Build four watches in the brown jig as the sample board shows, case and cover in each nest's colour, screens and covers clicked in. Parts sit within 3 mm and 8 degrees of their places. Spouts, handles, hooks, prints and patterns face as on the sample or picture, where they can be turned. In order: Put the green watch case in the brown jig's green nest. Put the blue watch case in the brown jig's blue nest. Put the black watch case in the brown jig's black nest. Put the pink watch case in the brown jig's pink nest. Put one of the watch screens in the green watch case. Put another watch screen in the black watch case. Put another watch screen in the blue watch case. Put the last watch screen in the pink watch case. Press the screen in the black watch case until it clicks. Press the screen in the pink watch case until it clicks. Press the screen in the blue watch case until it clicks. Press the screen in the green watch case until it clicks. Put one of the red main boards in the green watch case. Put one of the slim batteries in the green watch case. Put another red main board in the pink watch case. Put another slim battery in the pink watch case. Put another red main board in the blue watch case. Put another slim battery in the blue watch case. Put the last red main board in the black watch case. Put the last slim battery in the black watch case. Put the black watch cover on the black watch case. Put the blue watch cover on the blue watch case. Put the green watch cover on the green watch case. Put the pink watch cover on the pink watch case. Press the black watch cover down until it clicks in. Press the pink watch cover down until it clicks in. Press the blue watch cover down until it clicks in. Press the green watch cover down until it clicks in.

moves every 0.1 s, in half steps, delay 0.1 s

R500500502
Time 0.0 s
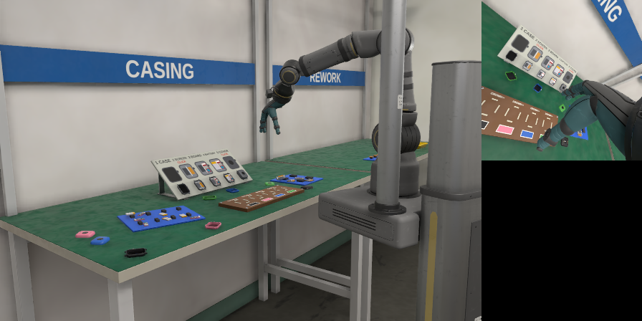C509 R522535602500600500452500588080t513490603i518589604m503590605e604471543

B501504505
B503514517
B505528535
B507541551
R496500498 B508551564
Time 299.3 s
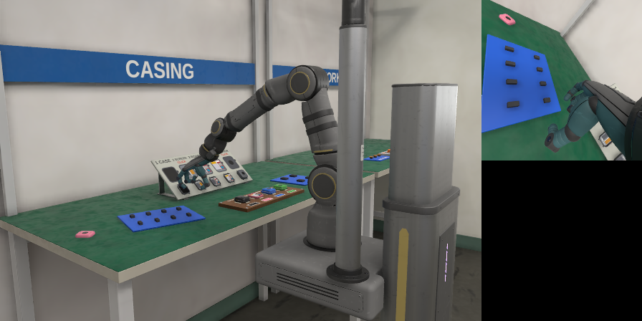C509 R454577568500600500405500533034t513507592i513572593m506537562e539498523

R372498399498484500500
R372500399500484502500
R372502399500484502500
R370504399500482502500
R372512399500482502500
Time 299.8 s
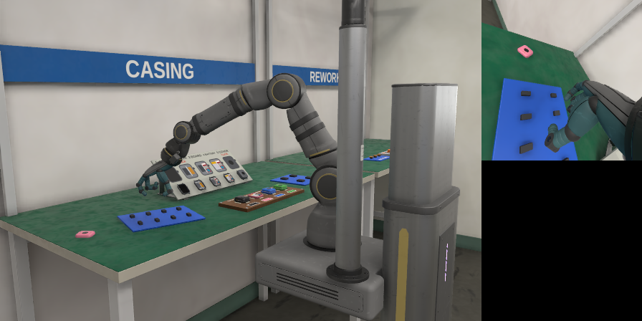C509 R430578549501600500403501522034t513507592i513572593m506537562e528502523

R372520401500482502500
R374532401500484502500
R378538405500484502500
R393544416500486502500
R411542429500488502500
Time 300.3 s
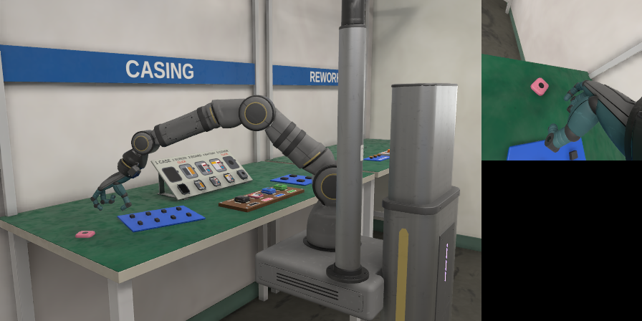C509 R403584526501600500400501510034t513507592i513572593m506537562e505520518

R436534451498492502500
R457524468498494502500
R477512485
R490506494
hold
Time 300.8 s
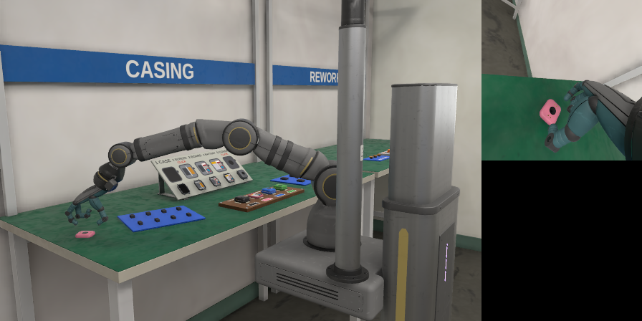C509 R394589518500600500400500505034t513507592i513572593m506537562e498531516

R500498502500500500500
R500498502
hold
hold
hold
hold
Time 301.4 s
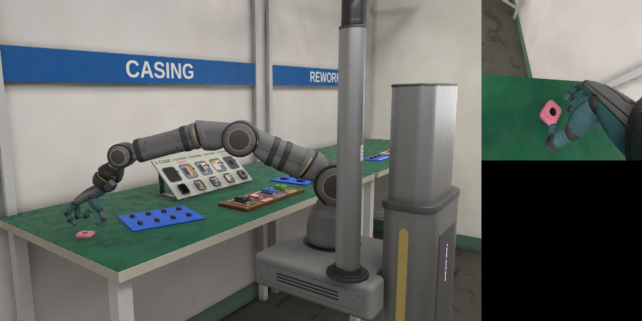C509 R394589518500600500400500505034t513507592i513572593m506537562e497532516

hold
R502498502
hold
hold
R502498502
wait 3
R498510502
R494520500
R492530500
R492532500
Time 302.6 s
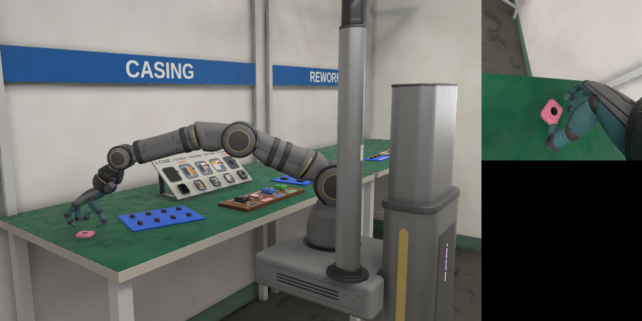C509 R393591518500600500400500505034t513507592i513572593m506537562e497533516

R496528502
R498520502
R500510502
hold
hold
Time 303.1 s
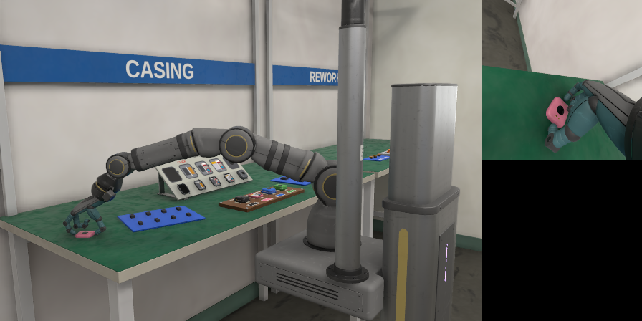C509 R392596518500600500400500505034t513507592i513572593m506537562e496535516

hold
Rt500503498i500497498
Rt501506498i500495498
Ri500495499
Rt500504500i500496500
Rt500503500i500499500
Rt500502500i500498499
Rm500500498
Ri500497499m500500497
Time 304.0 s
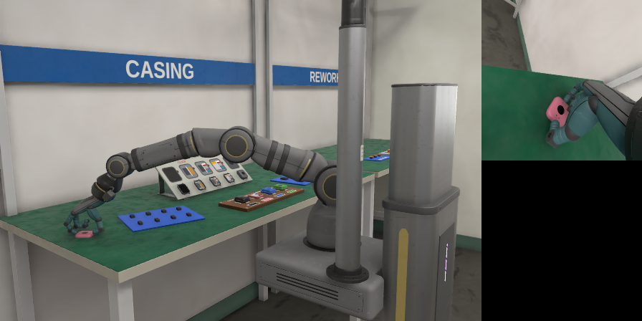C509 R392596518500600500400500505026t513513591i513567591m506537562e496535516

hold
Rt500502500m500500497
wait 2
R502492500
R502480502
R510462508
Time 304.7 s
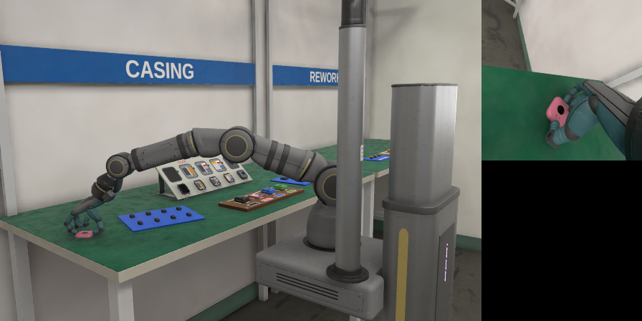C509 R392596518500600500400500505026t513513591i513567591m506537558e496535516

R521444515500502500500i500498500
R543434530500506500500
R566430545500510500500
R593434566500514500500t500502499
R615440581500518500500i500498500
